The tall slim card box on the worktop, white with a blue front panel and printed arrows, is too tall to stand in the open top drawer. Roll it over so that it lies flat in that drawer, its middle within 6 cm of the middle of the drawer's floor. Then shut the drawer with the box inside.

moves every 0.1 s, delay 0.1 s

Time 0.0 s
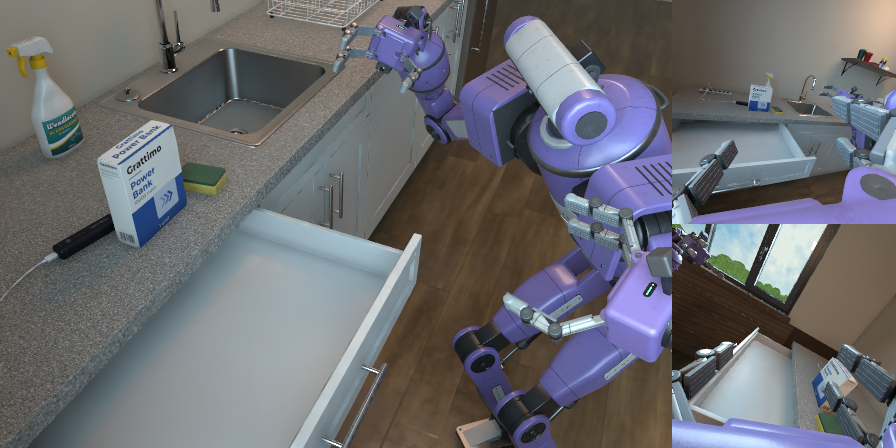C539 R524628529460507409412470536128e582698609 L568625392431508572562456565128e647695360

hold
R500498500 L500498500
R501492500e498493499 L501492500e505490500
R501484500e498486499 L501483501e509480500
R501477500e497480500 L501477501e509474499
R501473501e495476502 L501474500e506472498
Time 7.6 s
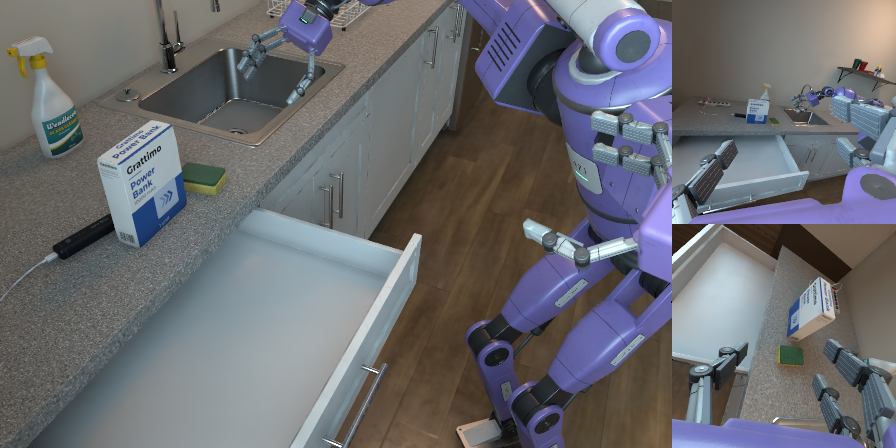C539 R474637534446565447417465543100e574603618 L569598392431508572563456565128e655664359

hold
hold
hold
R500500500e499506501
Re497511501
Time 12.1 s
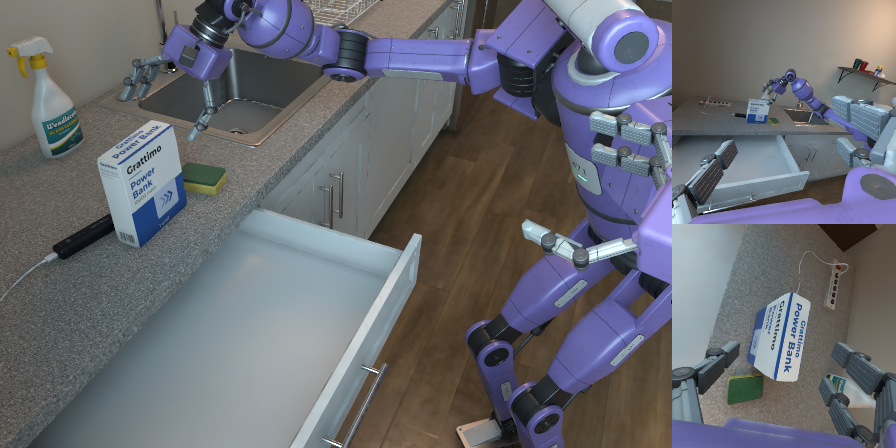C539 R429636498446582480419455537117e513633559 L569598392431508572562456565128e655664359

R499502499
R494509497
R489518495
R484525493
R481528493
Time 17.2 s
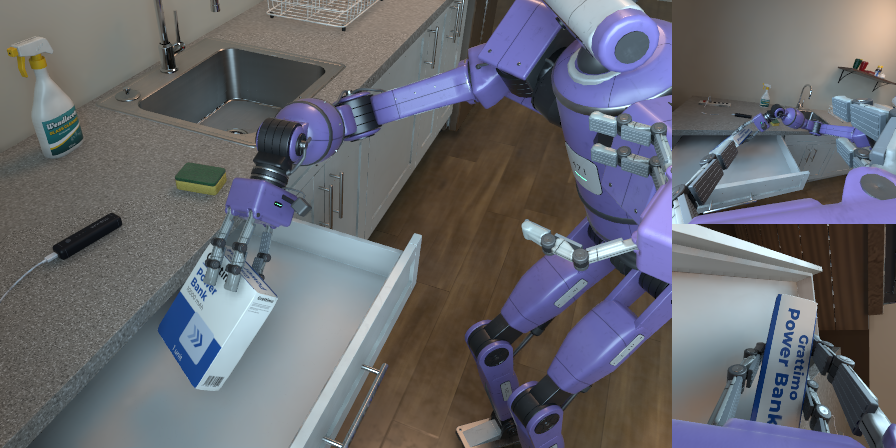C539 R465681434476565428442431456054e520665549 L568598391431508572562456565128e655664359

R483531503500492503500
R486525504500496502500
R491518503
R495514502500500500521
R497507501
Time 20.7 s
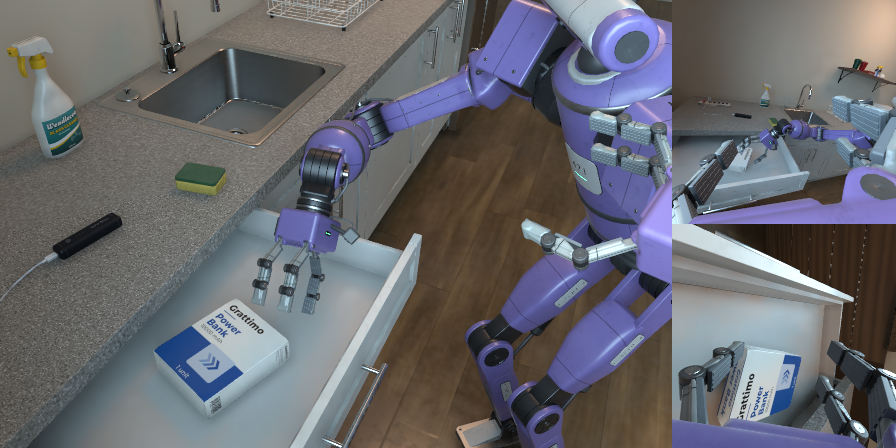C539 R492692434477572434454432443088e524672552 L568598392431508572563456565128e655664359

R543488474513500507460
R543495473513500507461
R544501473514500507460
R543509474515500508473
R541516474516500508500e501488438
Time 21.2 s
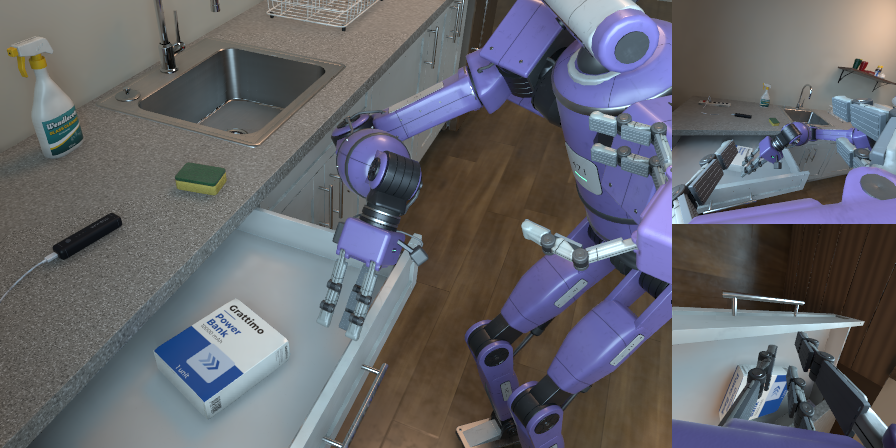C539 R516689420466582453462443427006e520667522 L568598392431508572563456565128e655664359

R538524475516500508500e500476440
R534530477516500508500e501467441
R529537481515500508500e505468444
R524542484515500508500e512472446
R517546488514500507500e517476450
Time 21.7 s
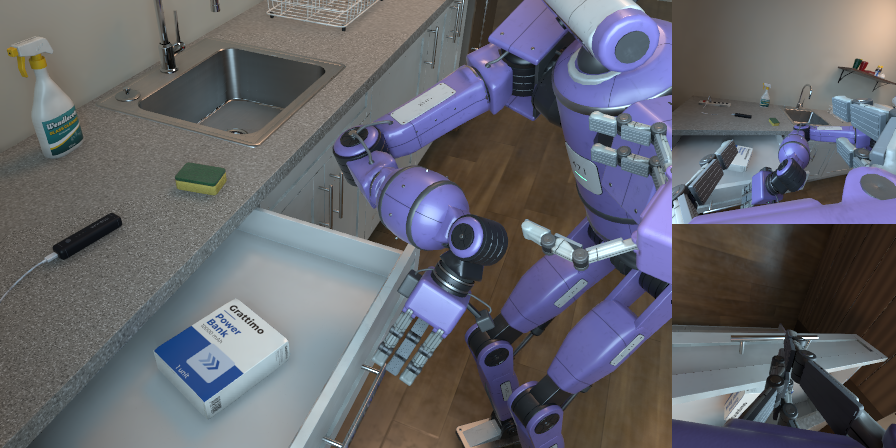C539 R533702408453585476469459414000e521656496 L568598392431508572562456565128e655664359

R510547491513500506500e521488459
R500544497510500505500e519505475
R493537502507500503500
R486524507
R481511509
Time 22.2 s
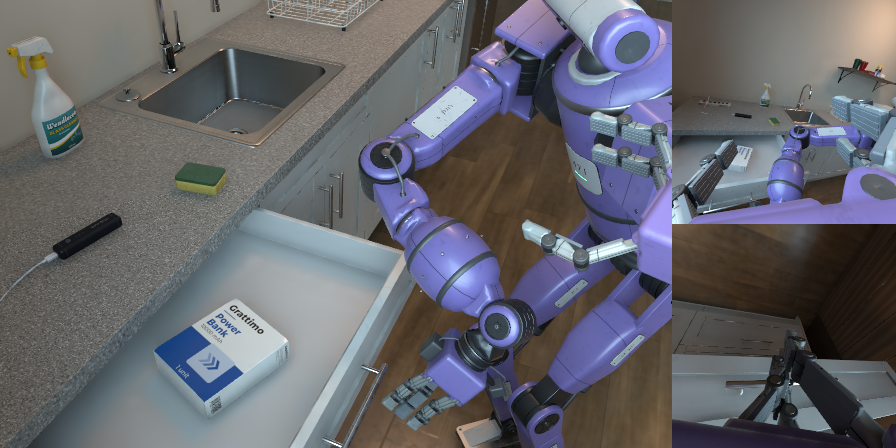C539 R536728405442582496472476407000e530653478 L568598391431508572562456565128e655664359

R476504512500500500500
R473501513
R463500517
R453499522500501501500
R448499525499501502500
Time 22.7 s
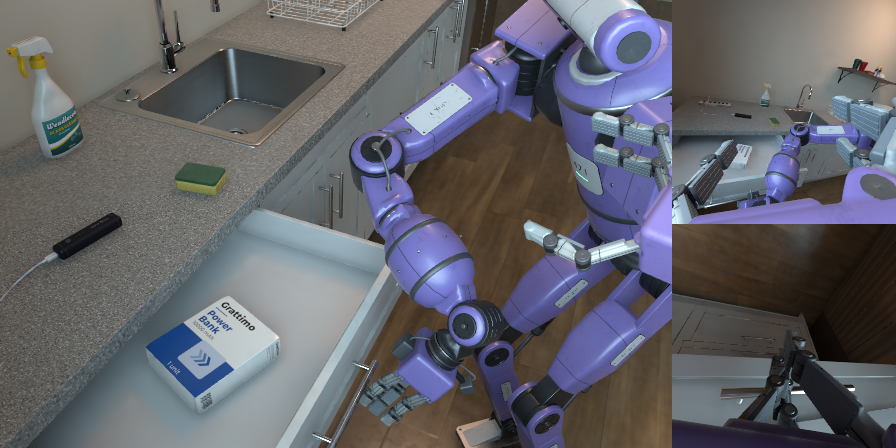C539 R522729412442582496472476407000e523651488 L569598391431508572563456565128e655664359

R447499525
R449500525
R449499525500501501500
R449499525500501502500
R448499525
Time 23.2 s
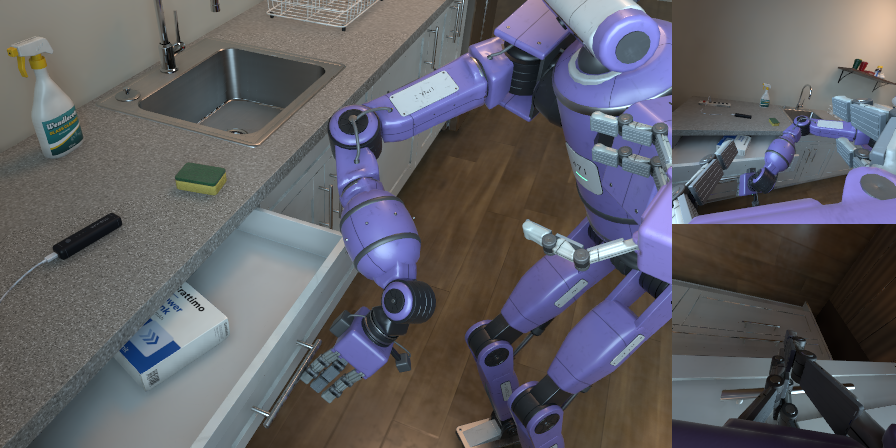C539 R495730424441581495473474407000e515646504 L569598391431508572563456565128e655664359

R448499525499501502500
R449499525
R449499526
R449499526500501502500
R449499526
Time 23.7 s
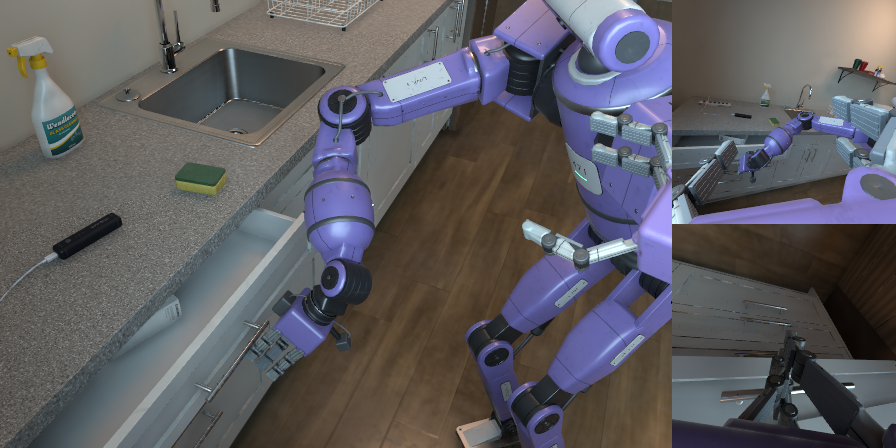C539 R469730436440579495473473408000e511643516 L569598391431508572563456565128e655664359

R451499525499502502500
R456498522
R461498520
R468498517500501502500
R473498514
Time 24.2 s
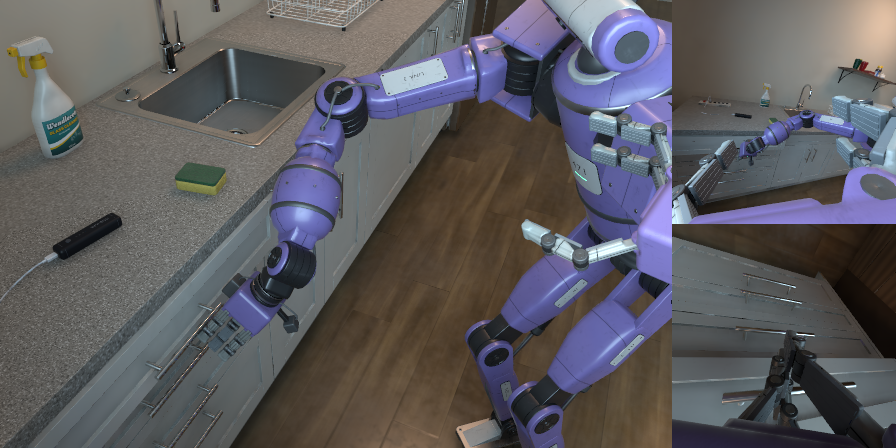C539 R447730447438579495472472408000e510643521 L568598391431508572563456565128e655664359

R480498510
R486498508
R494499503
hold
hold
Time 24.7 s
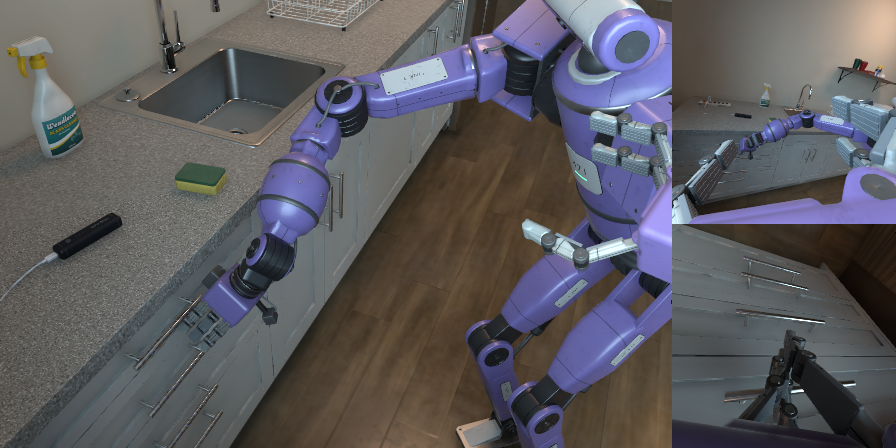C539 R440730450437578495472472408000e510643521 L569598391431508572563456565128e655664359

hold
hold
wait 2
R505499498
R514498494500500500540
R525496487500500499540
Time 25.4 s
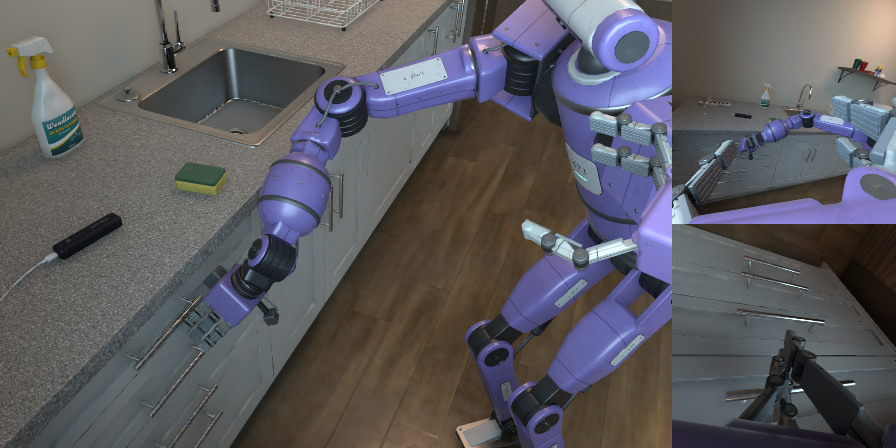C539 R442729449437577495472472408000e510643521 L568598392431508572563456565128e655664359

R531493485500500500540
R535488483500500500540
R535484483500500500540
R531480484500500500540
R528479486500500499540
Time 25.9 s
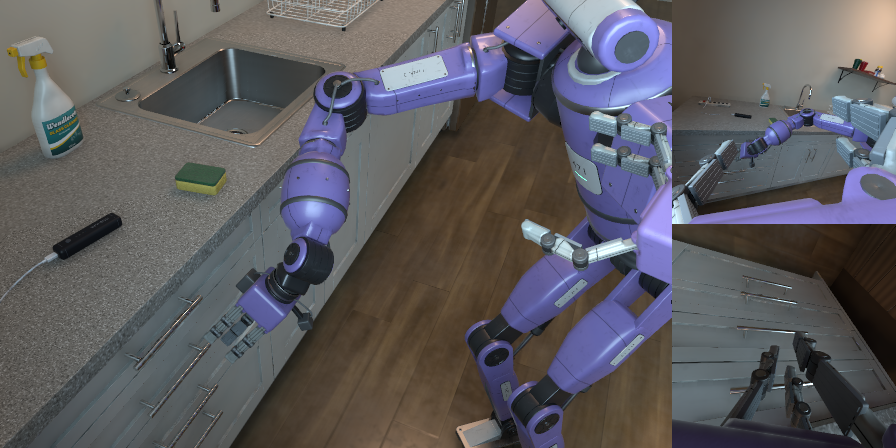C539 R460722441437577495472472408036e510639520 L568598392431508572563456565128e655664359

R522481489500500499540
R515485492500500500540
R508493496500500500540
R502498498500500500540
R500500500500500500523
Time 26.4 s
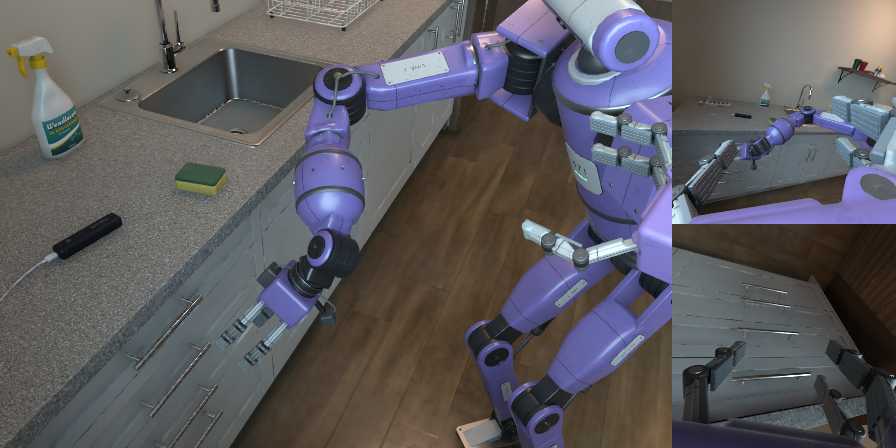C539 R467716437437577495472471408112e509636519 L568598392431508572563456565128e655664359

R500500500
hold
hold
hold
hold
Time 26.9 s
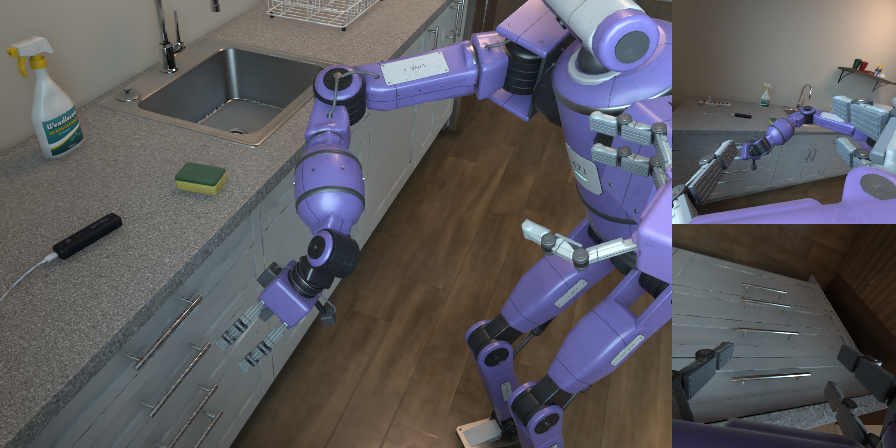C539 R467716437437577495472471408128e509636518 L568598392431508572563456565128e655664359

hold
hold
hold
hold
hold
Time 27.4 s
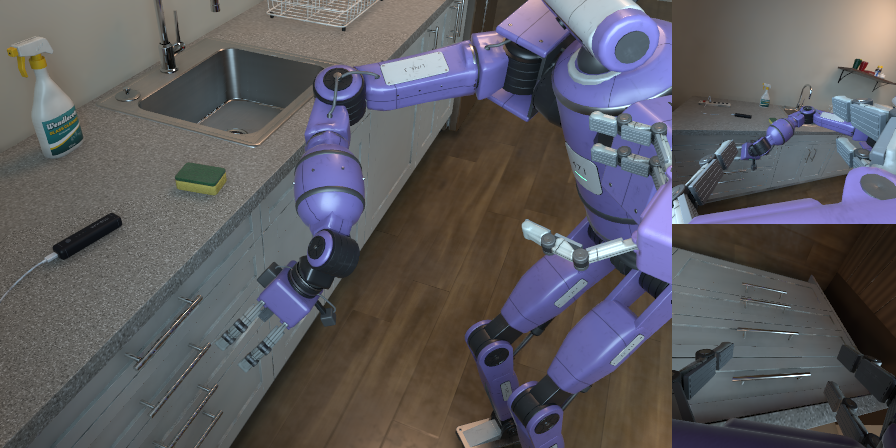C539 R467716437437577495472471408128e509636518 L568598392431508572563456565128e655664359

done
